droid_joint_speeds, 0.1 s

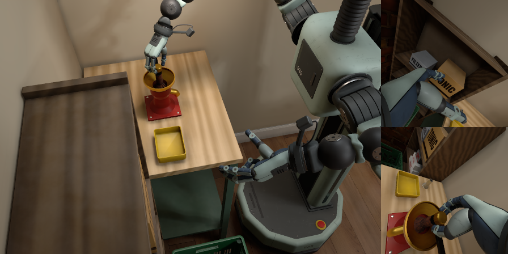R joints 145 26 11 96 -1 -24 -51, 568 -211 1007, 0 0 -100, 78 63 0, 33, tips 12 16 104, 20 62 105, 5 62 105, -9 35 50. L joints 157 94 72 128 68 -2 35, 451 311 1198, 57 -79 -22, -71 -61 35, 81, tips 13 11 103, 20 -89 104, 5 -89 105, -9 -33 56. Torso joints 701. Base. Camera 623 716 1833, -11 -61 -78, -98 20 -2

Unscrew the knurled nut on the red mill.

[0.16, -0.48, 0.23, 0.41, 1.04, 0.89, 1.92, 0.60, 0.000, 0.000, 0.000, 0.000, 0.000, 0.000, 0.000, 0.000, 0.000, 0.000, 0.000, 0.000, 0.00, 0.00, 0.00, 0.00, 0.00, 0.00, -0.01, 0.00, 0.000, 0.000, 0.000, 0.000, 0.000, 0.000, 0.000, 0.000, 0.000, 0.000, 0.000, 0.000, 0.000, 0.000, 0.000, 0.00]
